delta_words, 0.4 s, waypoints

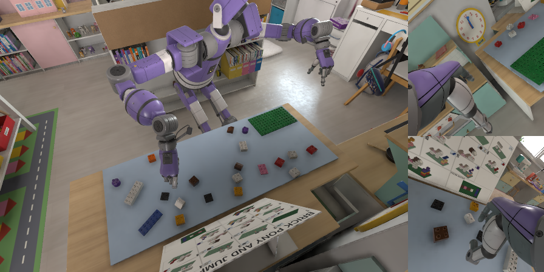R -143 666 346, 0 100 1, 2 1 -100, 29, tips 16 17 107, 16 78 108, 6 44 74, -10 40 66. L 551 592 856, 0 100 0, -26 0 97, 71, tips 15 12 123, 15 -104 124, 6 -44 74, -10 -41 66. Base. Camera 753, -4 77 64, 100 5 0

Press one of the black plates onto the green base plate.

R left 54 down 55 near 50 cw 5 close 1t500500500i500500499m500500500r500501500 L right 0 open 1t500500500i500498500m500500500r500500500 B500500500
